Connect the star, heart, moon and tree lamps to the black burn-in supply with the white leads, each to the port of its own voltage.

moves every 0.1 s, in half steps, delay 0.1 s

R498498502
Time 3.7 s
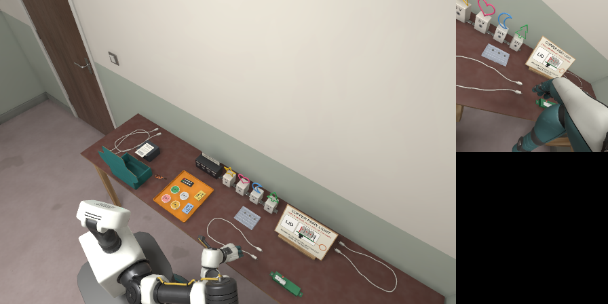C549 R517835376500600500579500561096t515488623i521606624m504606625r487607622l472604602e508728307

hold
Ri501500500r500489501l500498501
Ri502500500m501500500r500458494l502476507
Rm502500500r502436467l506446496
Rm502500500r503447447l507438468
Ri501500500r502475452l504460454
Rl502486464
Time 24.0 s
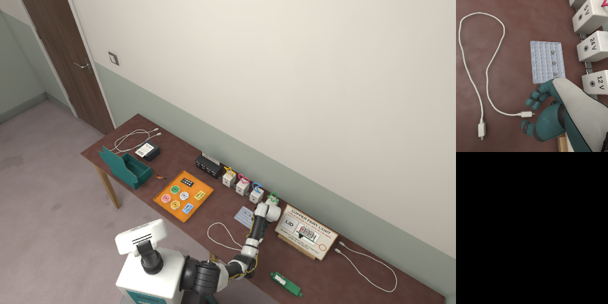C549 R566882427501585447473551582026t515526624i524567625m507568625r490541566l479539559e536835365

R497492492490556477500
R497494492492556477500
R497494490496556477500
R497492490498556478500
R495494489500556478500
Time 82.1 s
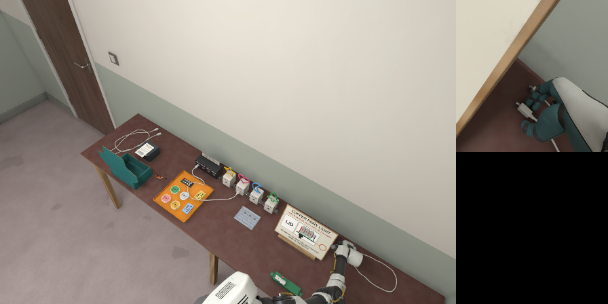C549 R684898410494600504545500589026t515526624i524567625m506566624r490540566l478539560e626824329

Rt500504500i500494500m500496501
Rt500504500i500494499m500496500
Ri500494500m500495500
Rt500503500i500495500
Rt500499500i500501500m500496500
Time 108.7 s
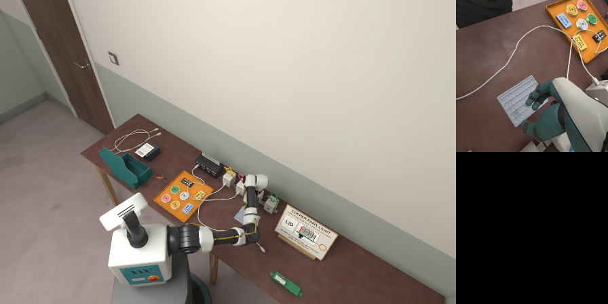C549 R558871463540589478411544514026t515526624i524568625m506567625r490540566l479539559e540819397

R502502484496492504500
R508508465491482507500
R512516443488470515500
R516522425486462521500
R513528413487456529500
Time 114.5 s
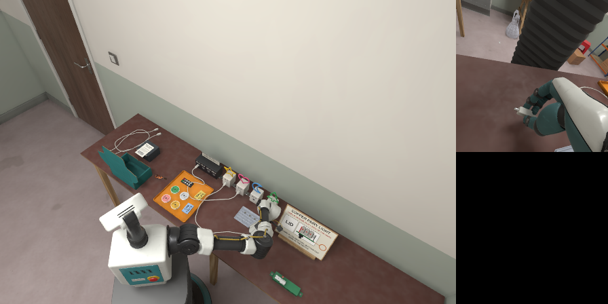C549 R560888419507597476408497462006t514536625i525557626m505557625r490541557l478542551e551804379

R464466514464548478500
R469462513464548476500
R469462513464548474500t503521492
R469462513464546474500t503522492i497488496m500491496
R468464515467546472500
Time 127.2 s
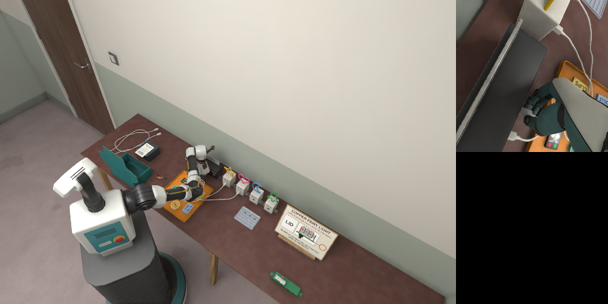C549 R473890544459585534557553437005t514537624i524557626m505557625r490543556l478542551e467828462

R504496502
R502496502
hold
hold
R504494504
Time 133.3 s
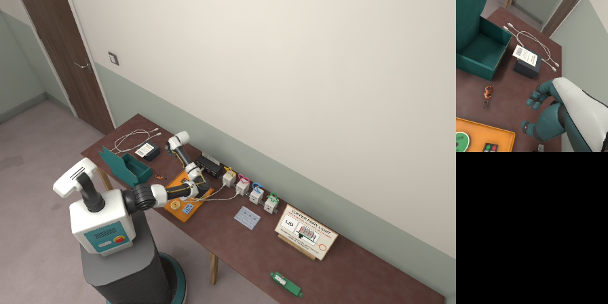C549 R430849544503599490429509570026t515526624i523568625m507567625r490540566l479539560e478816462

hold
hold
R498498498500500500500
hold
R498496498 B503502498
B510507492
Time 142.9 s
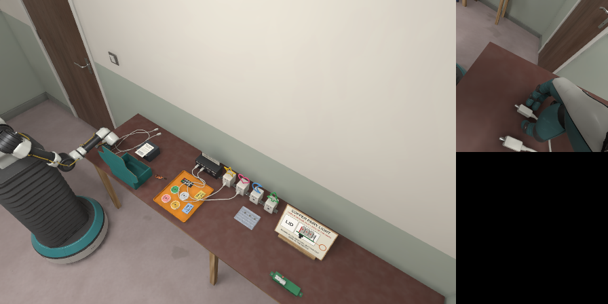C549 R301898590494600495434500575026t515526624i523568625m507567624r490540566l479539560e266848522

hold
Rm499501501
Rt499505500i500496500m499497501
hold
Ri500496500m500496501
Rt500505500i500496500m500496500
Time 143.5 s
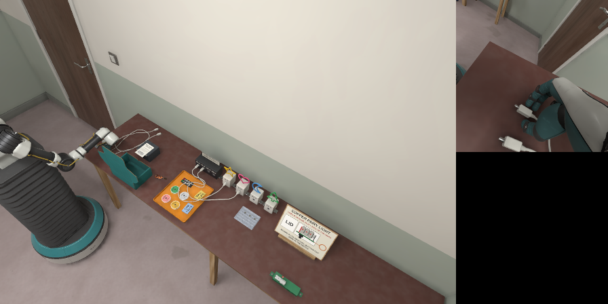C549 R301898590495600496434500575022t515528624i523565625m506565625r490540566l479539560e266848522

Rt500505500i500496500m500496500
Ri500496500m500496500
Rt500505500i500496500m500496501
Rt500505500i500496500m500496501
Rt500506500i500495500m500496501
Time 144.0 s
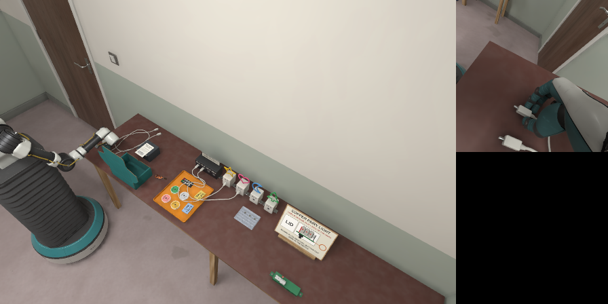C549 R301898590495600495434500575012t515533625i523560625m506560625r490540566l479539560e266847522

Rt500502499i501500500m500495500
Ri500501500m500495500
Rt500504499i500499500m500499500
Rt501515496i499493498m500497498r500500499l500500499
Rt502525492i498488496m500493496r500500497l500500497
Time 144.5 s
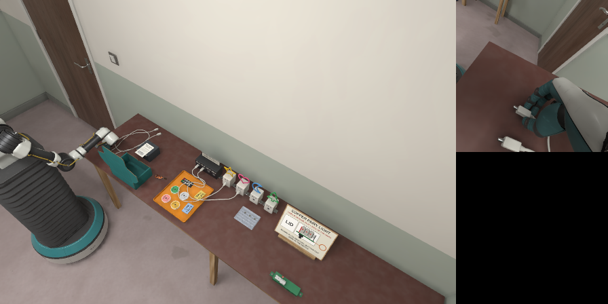C549 R301898591495600496434500575009t515533625i524559626m506555625r490540566l479539560e266848522

Rt503530487i497486494m499489494l501500497
Rt503529488r500500497
Rr500500497l501501497
hold
Rt503528488r500500497
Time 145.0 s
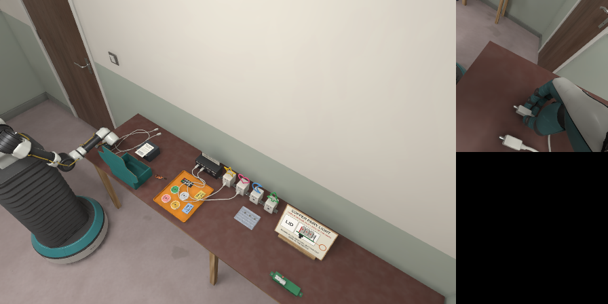C549 R302898590495600495434500575006t515536625i524558626m506555625r490540562l479539556e266847522

R496502500r500500497l500500498
R496484500
R498464502r500501497l500500498
R501444506
R501434510502502500500
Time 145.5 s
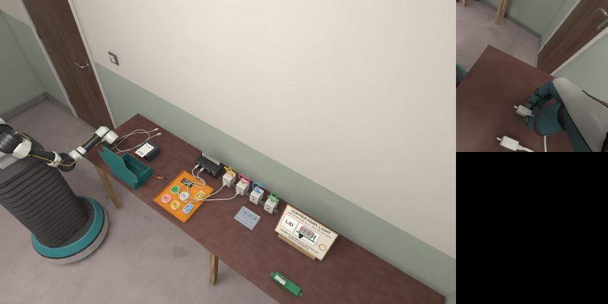C549 R301894590495600495434500575006t515536625i524558626m506555625r490540558l479540553e266848522

R506418517504506500500r499501499l500501499
R512404523504508500500
R515394526506510501500
R519384526508512501500r500502499l500501499
R515382526510512501500
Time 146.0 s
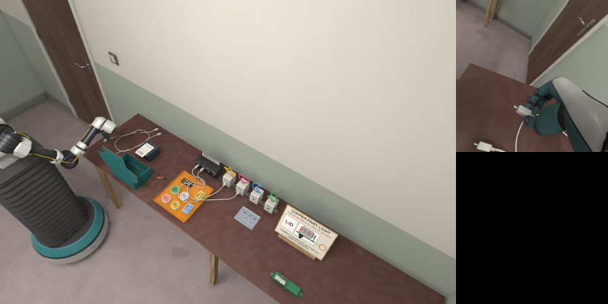C549 R305869596494600500440496580006t515536625i524558626m506555625r490542557l478541552e271844524

R513378528514512501500
R509382525514512501500
R507382525514512503500
R505380525516512504500
R505378525518512504500
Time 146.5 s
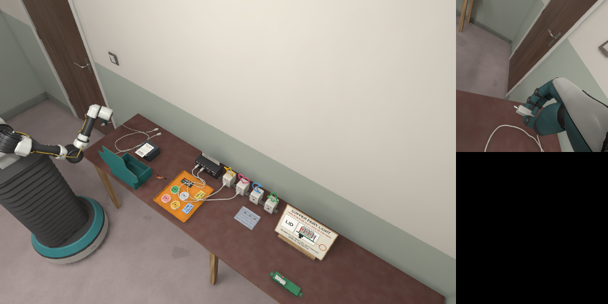C549 R309837604493599513449485585006t515536625i524558626m506555625r490543556l478542551e280835529

R504382523517512506500
R502392518516512506500
R501414514514510503500
R499440510510506503500
R498468504506504503500
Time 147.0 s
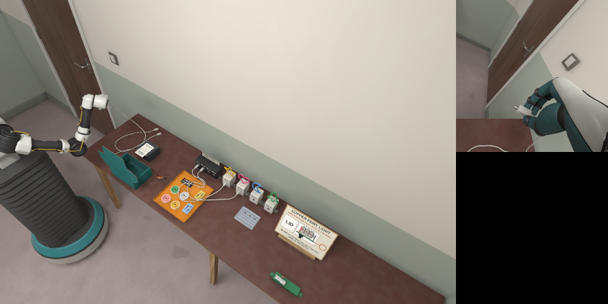C549 R310809610491596528459471587006t515536625i524558626m506555625r490543556l478542551e288825534

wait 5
R496498500
hold
hold
hold
R500476500502502498500
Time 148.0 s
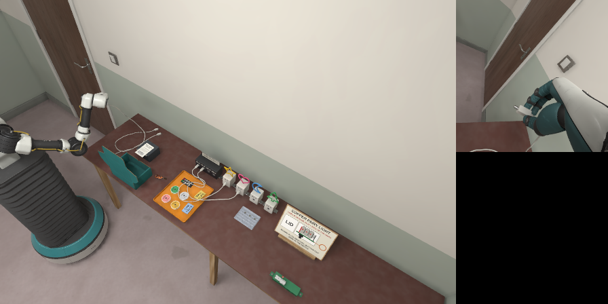C549 R310807610490595530461469587006t515536625i524558626m506555625r490543556l478542551e289824534

R502450500502506498500
R506420497504512498500
R509398495508516501500
R511382493510518501500
R509376493512520501500
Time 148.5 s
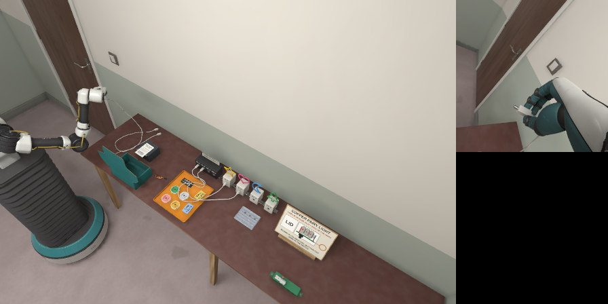C549 R312792610493594534468466588005t515536625i524558626m506555625r490543556l478542551e292817537

R509374495514520501500
R511372495516520502500
R512374497518520504500
R514376501519522506500
R517376508519520508500
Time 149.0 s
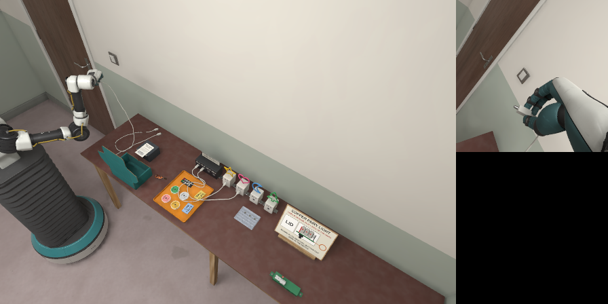C549 R317758609498588547485453587005t515536625i524558626m506555625r490543556l478542551e297798544

R518378516521520510500
R522380524523520512500
R523384533523518512500
R526386539523520512500
R527390545523522512500
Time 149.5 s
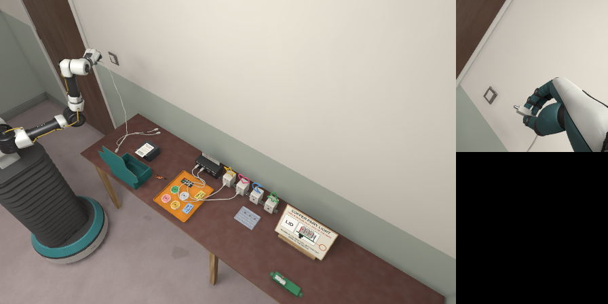C549 R323725615499577563507437577005t515536625i524558626m506555625r490543556l478542551e295775551

R527392551523522510500
R526394555521524508500
R523402553520526504500
R517410548520526500500
R510430537517522496500
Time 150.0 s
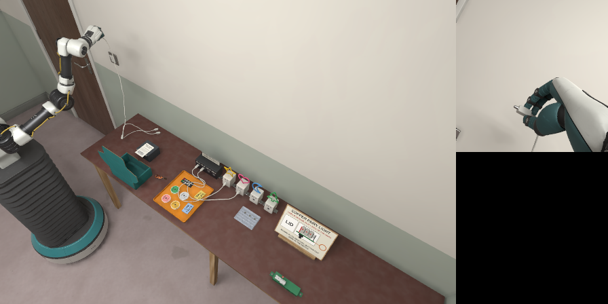C549 R332696630506564576528425560005t515536625i524558626m506555625r490543556l478542551e285750555

R504452523511516495500
R501476510
hold
hold
hold
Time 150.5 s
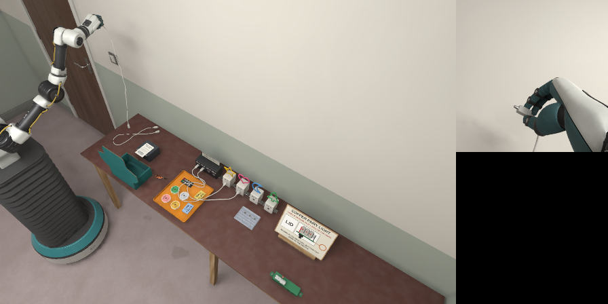C549 R334685635516558580533420550005t515536625i524558626m506555625r490543556l478542551e279738554

hold
hold
hold
hold
hold
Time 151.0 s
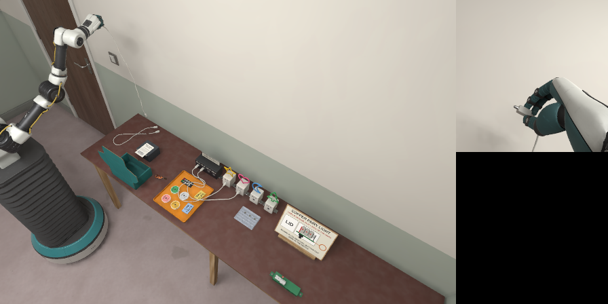C549 R334685636516557580533420550005t515536625i524558626m506555625r490543556l478542551e279739555

hold
hold
hold
hold
hold
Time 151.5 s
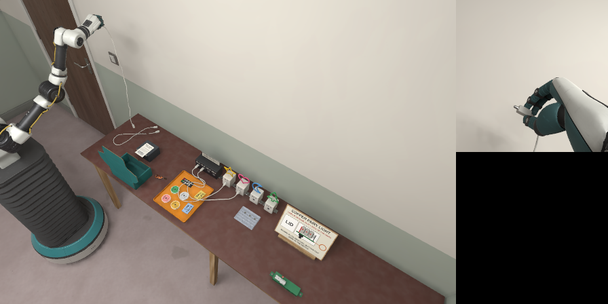C549 R334685635516557580533420550005t515536625i524558626m506555625r490543556l478542551e279739555

hold
hold
hold
hold
hold
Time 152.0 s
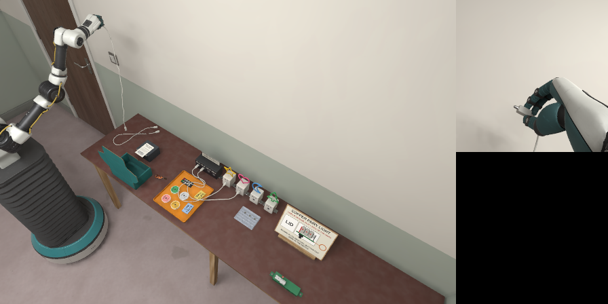C549 R334685635516557580533420550005t515536625i524558626m506555625r490543556l478542551e279739555

hold
hold
hold
hold
hold
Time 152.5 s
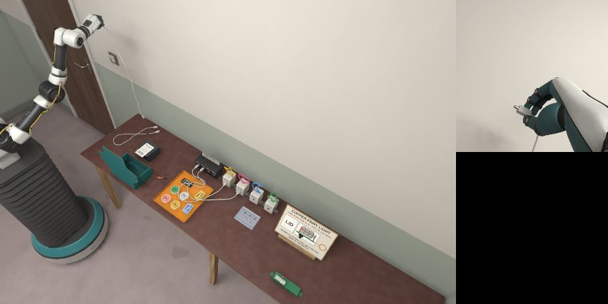C549 R334685635516557580533420550005t515536625i524558626m506555625r490543556l478542551e279739555

hold
hold
hold
hold
hold
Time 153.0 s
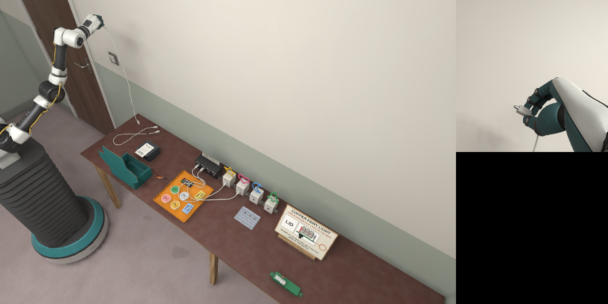C549 R334685635516557580533420550005t515536625i524558626m506555625r490543556l478542551e279739555

hold
hold
hold
hold
hold
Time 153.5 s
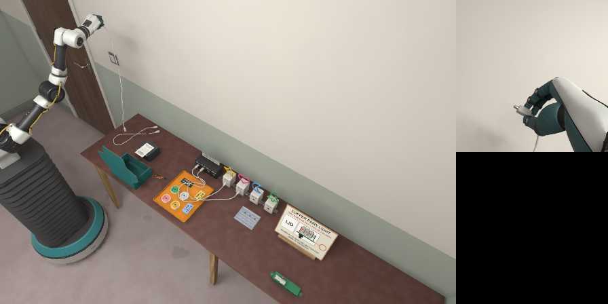C549 R334685635516557580533420550005t515536625i524558626m506555625r490543556l478542551e279739555

hold
hold
hold
hold
hold
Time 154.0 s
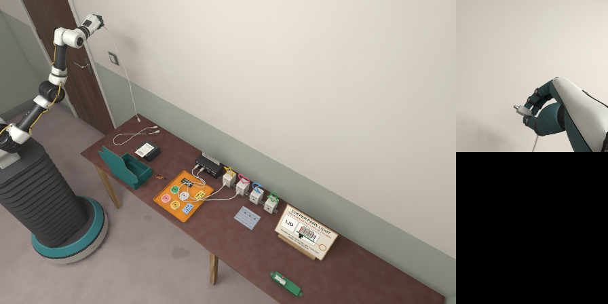C549 R334685635516557580533420550005t515536625i524558626m506555625r490543556l478542551e279739555

hold
hold
hold
hold
hold
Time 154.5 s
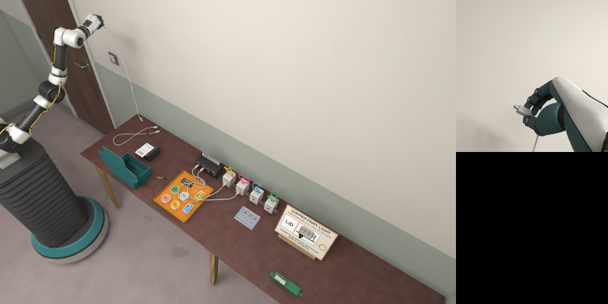C549 R334685635516557580533420550005t515536625i524558626m506555625r490543556l478542551e279739555

hold
hold
hold
hold
hold
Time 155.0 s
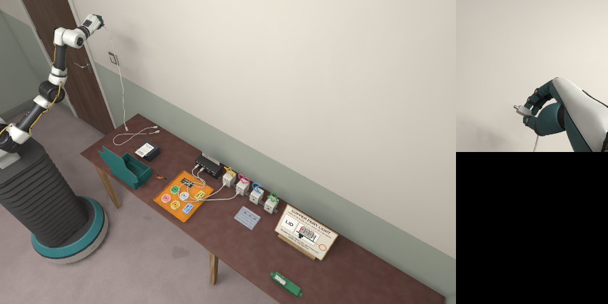C549 R334685635516557580533420550005t515536625i524558626m506555625r490543556l478542551e279739555

B500499501
B500494503
B499485507
B499475512
B499467516
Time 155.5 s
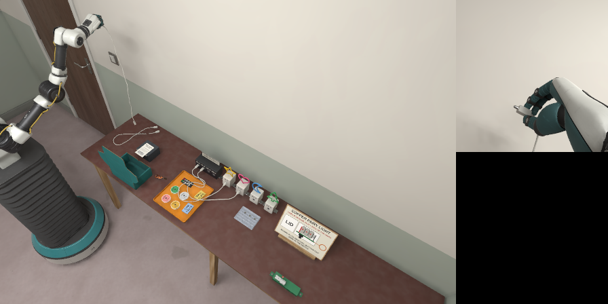C549 R334685636516558580533420551005t515536625i524558626m506555625r490543556l478542551e281739554

B499461519
B498455521
B498452523
B499453523
B499454522
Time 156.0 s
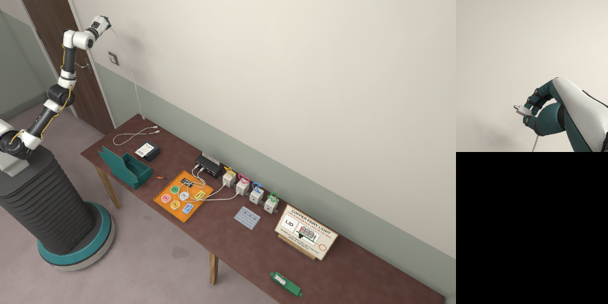C549 R345685632509557581529420553005t515536625i524558626m506555625r490543556l478542551e296739547

B499457521
B499461519
B499468516
B499476512
B499485507
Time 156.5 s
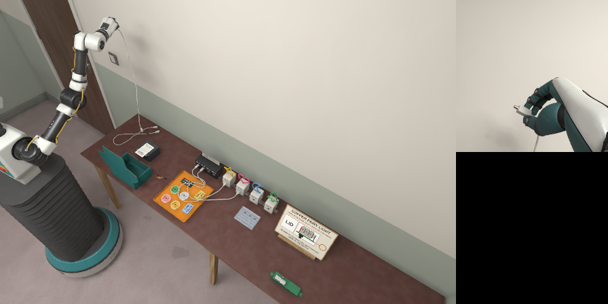C549 R354685630503557582525420555005t515536625i524558626m506555625r490543556l478542551e312739542

B499494503
B499496503
B498490506
B496481509
B494473513
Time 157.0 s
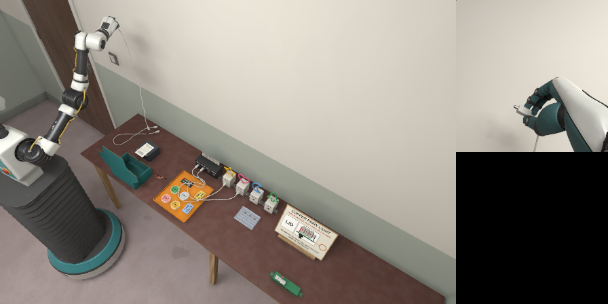C549 R353685631502558582523420556005t515536625i524558626m506555625r490543556l478542551e316739540

B493466516
B492461519
B491458521
B491457522
B491457522
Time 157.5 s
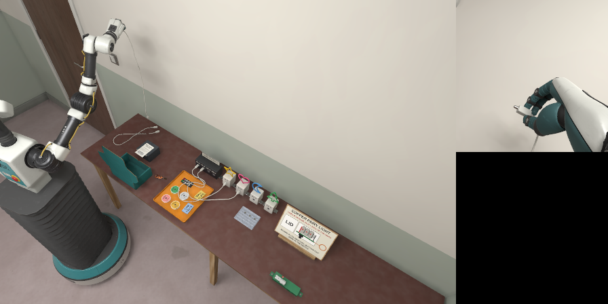C549 R363685625496557582520420557005t515536625i524558626m506555625r490543556l478542551e329739534

B491458521
B492461520
B493465518
B494471514
B495477511
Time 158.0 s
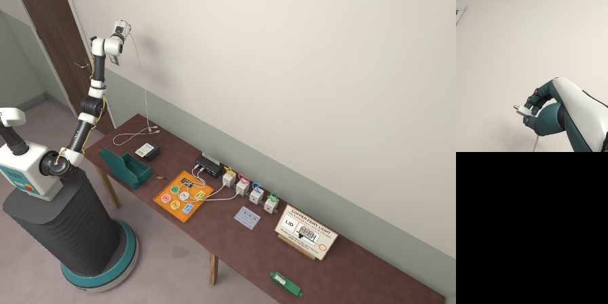C549 R370685621490557581516420558005t515536625i524558626m506555625r490543556l478542551e343739528

B497485508
B498494504
B498497502
B497492504
B494484508
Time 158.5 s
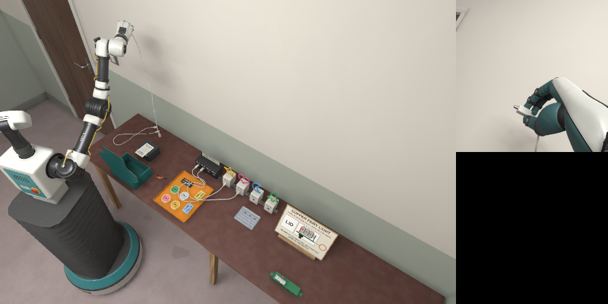C549 R372685621488558581514420559005t515536625i524558626m506555625r490543556l478542551e348739526

B491477512
B488471515
B486466517
B485463519
B485461520
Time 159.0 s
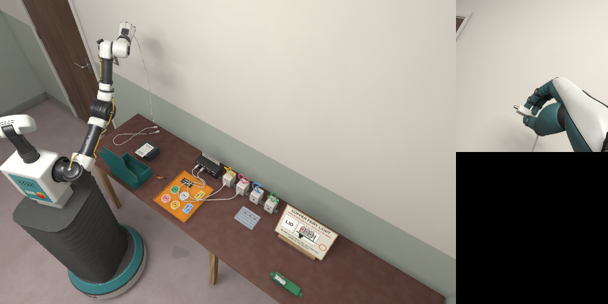C549 R376685616484557580511420559005t515536625i524558626m506555625r490543556l478542551e357739520

B484460521
B484460521
B485462520
B487466518
B488471515
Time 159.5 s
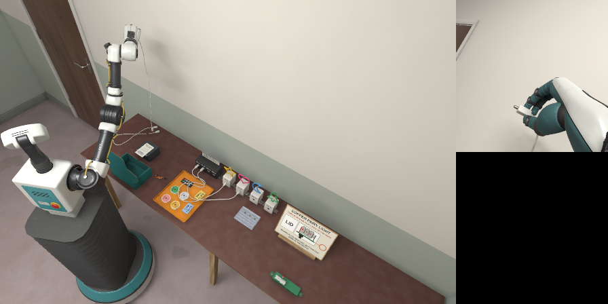C549 R383685609477557579506420560005t515536625i524558626m506555625r490543556l478542551e371739512

B490476513
B493482510
B496489506
B498495502
B497496502
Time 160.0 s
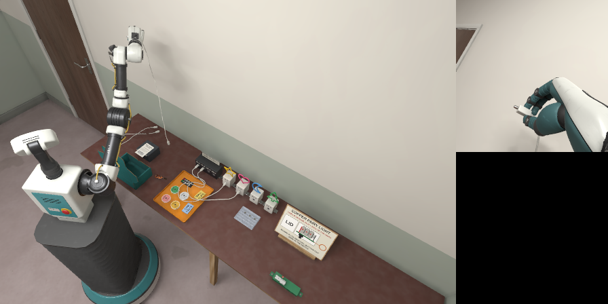C549 R387685606474557578504420560005t515536625i524558626m506555625r490543556l478542551e378739509

B494491505
B490484510
B486477513
B482472516
B479468519
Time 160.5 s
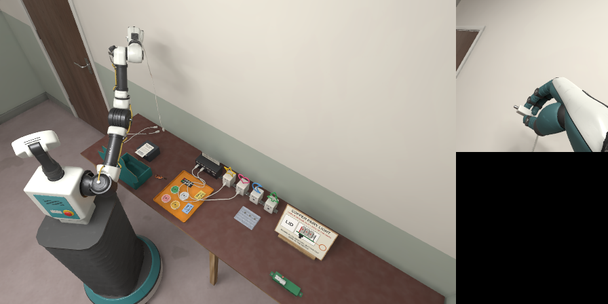C549 R387685604472558577502420560005t515536625i524558626m506555625r490543556l478542551e384739506

B478466520
B478464521
B478463521
B478464521
B479467519
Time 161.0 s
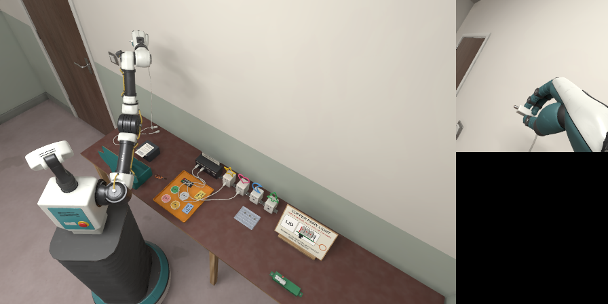C549 R393685594466557574497420560005t515536625i524558626m506555625r490543556l478542551e396739497

B481470518
B484474516
B487479512
B490485509
B495492505
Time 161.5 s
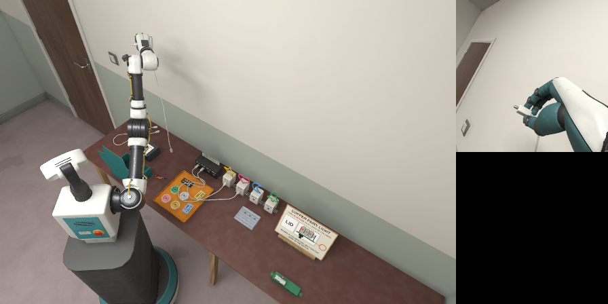C549 R398685587461557572494420560005t515536625i524558626m506555625r490543556l478542551e406739490

hold
hold
hold
hold
hold
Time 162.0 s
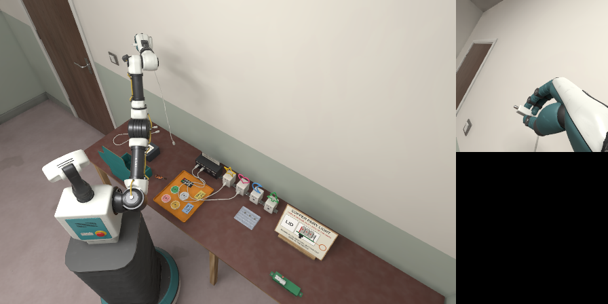C549 R397685587461558572493420560005t515536625i524558626m506555625r490543556l478542551e408739490

hold
hold
hold
hold
hold
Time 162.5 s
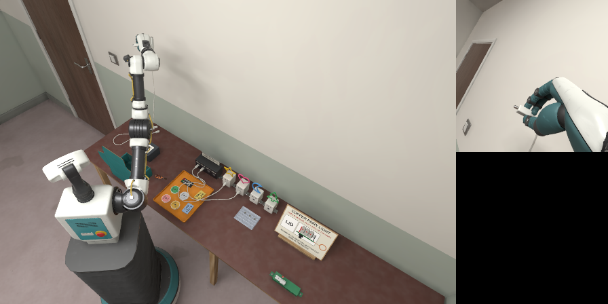C549 R399685587461557572493420560005t515536625i524558626m506555625r490543556l478542551e408739490

hold
hold
R497512494495498493500
R491530491490494485500
R485550486484488476500
